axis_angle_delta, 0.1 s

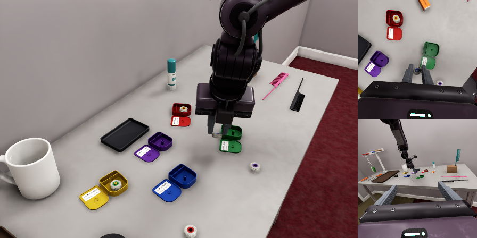R 326 -65 218, 39 91 -12, 91 -41 -12, 110. L 495 436 65, 29 -5 -96, -26 -96 -3, 21. Camera -5 635 477, 79 -17 -59, -20 -98 1

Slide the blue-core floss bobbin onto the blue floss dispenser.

right position: 0.1 0.0 0.0
left position: -2.2 2.6 0.1; rotation: -0.23 -0.93 0.30 8.7; gripper: 1.9
